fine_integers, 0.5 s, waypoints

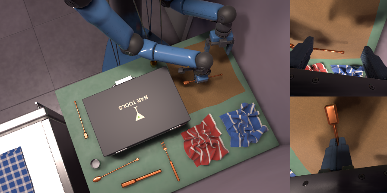R 414 174 53, 8 3 -100, -98 16 -7, 5. L 337 298 119, 34 -10 -94, 28 96 0, 94. Base. Camera 674 -210 1339, -21 8 -97, 37 93 0
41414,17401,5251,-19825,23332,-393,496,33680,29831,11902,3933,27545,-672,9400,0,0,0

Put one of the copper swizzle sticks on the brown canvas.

44679,19932,2755,-22018,21598,-996,0,33676,29821,11903,3934,27546,-677,9400,16,5,0
